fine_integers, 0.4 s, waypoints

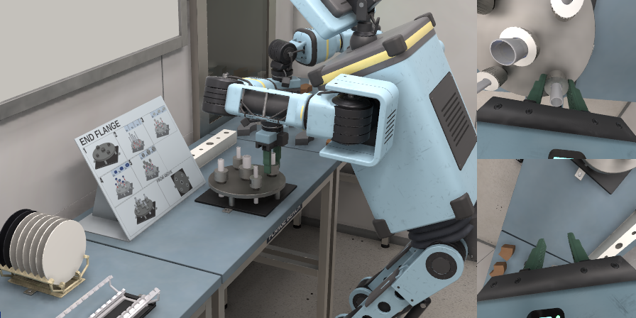R 457 -274 166, 0 1 -100, 71 70 1, 44. L 392 -57 80, 0 0 -100, -14 -99 0, 39. Base. Camera -411 1769 908, 42 -83 -37, -90 -45 -1
45726,-27426,16605,-12148,-28935,-131,4364,39179,-5713,7950,-31341,2163,18,3943,0,0,0

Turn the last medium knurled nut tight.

45690,-27407,16587,-12149,-28937,-132,4364,39159,-5714,7947,-28933,12226,24,3142,14,-9,1
